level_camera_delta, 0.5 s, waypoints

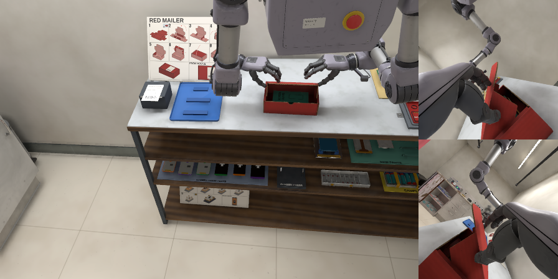R 347 842 1134, -67 73 10, -74 -67 -11, 68, tips 15 4 125, 24 88 126, 5 87 126, -11 41 62, -27 39 56. L 178 856 1157, 62 77 -14, -70 62 36, 58, tips 16 -10 124, 24 -84 125, 5 -82 125, -11 -40 63, -27 -38 57. Base. Camera 987, -6 71 70, 100 9 0

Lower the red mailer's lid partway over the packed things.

R457513577531483506528t500486499i502515499m500516499r500499504l500499503 L494501490505492518510t500505500i500496500m500494500r500500503l500501503
